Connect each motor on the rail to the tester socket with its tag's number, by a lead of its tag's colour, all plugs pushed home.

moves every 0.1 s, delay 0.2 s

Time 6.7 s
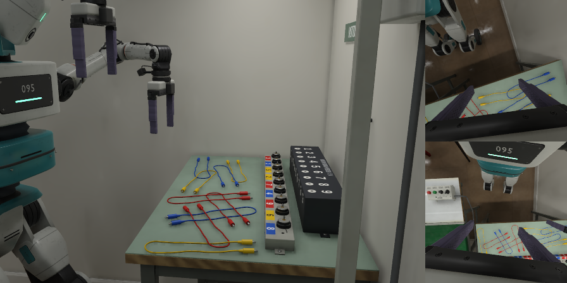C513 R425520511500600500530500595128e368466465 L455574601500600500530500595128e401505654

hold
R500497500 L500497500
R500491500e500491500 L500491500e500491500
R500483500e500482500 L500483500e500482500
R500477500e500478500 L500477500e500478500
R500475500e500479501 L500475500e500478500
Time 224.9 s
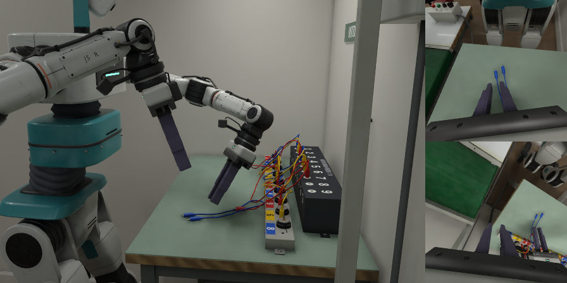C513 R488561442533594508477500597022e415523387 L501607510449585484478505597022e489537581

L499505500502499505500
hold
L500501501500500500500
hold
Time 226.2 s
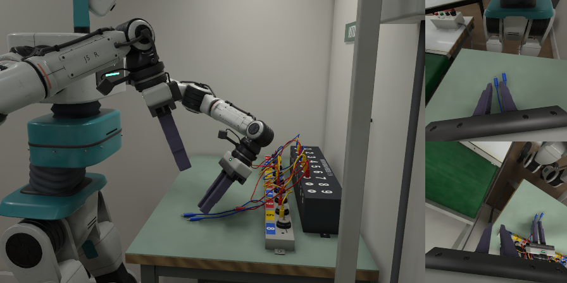C513 R488561442533594508477500597022e415523387 L493613508440579486477500597022e487542575

L497507500
L499504500
hold
hold
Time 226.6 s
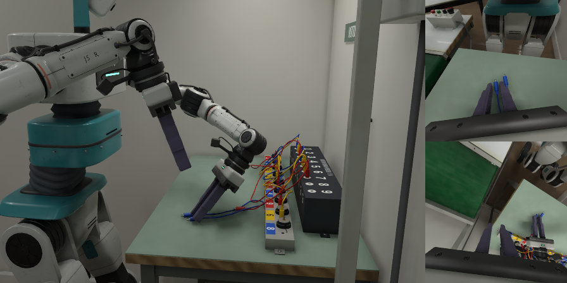C513 R488561442533594508477500597022e415523387 L489618507440579486477500597022e486545575

L500501500500499500478
hold
L500501500500500500500
hold
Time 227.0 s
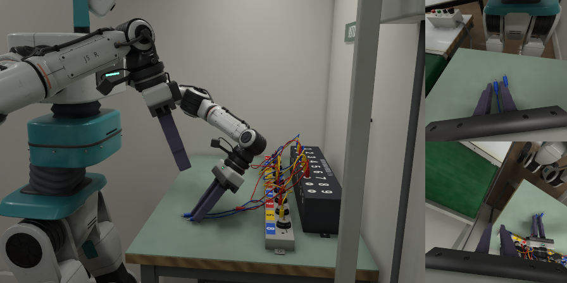C513 R488561442533594508477500597022e415523387 L489618507440579485476500597021e486545576

hold
hold
L500498500500500499500
L501493500500500498500
L505483500499501494500
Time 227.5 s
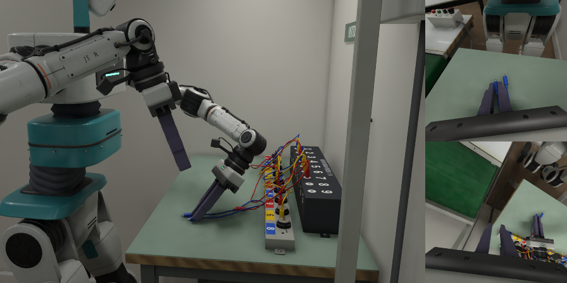C513 R488561442533594508477500597022e415523387 L489618507440579485476500597011e486545576

L509473501498501488500
L516466503498502483500e509473527
L525462504497502480500e509467525
L533463505498503478500
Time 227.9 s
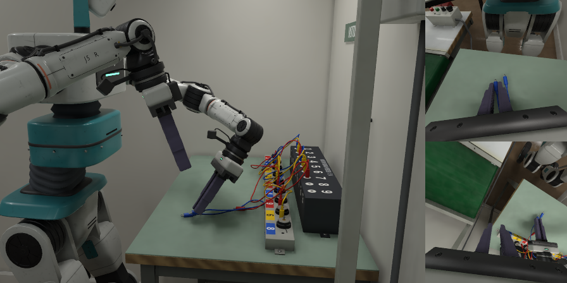C513 R488561442533594508477499597022e415523387 L492609508452586485478505597011e489537585

L538467506498503477500
L541470505499503476500
L544473506500503476500
L546477506500504476500
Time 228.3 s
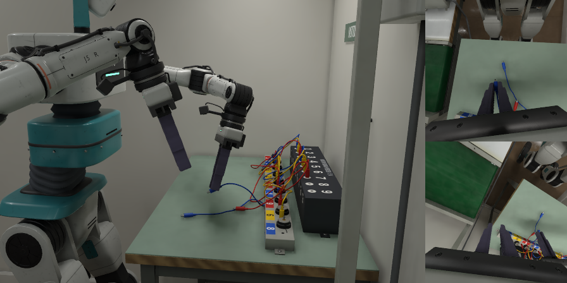C513 R488561442533594508477499597022e415523387 L507594510484597483486515598011e491524592

L548480506501504475500e500479508
L549483507502503475500
L551485507502503476500
L551489506502503476500
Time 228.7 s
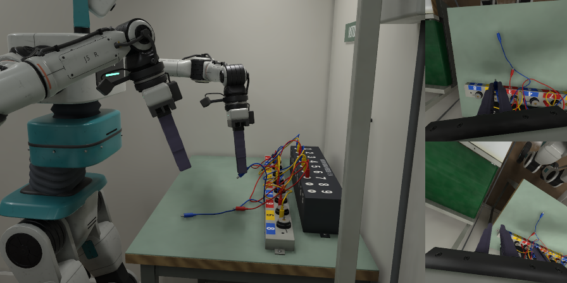C513 R488561442533594508477500597022e415523387 L528584513520597484497516599011e492516596

L551492505503503476500
L548497504504502477500e501500497
Re500500500 L544502503504502479500e501503494
Re500501500 L538506503503501481500e501508494
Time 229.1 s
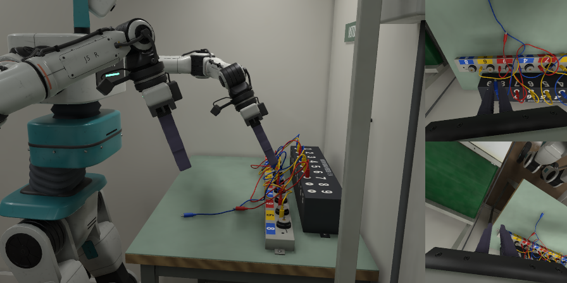C513 R488561442533594508477500597022e415523387 L550579516552584487507511599011e492515595

L531510502503501485500
L523512500503501488500
L516512500502500490500
L510510500501500493500
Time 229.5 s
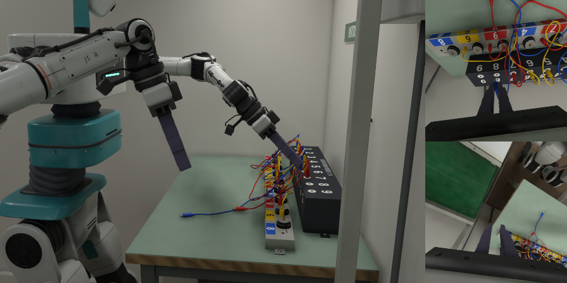C513 R488561442533594508477500597022e415523387 L565581517570570489511504599011e492518593

L506507500501500496500
L503504500501500498500
hold
hold
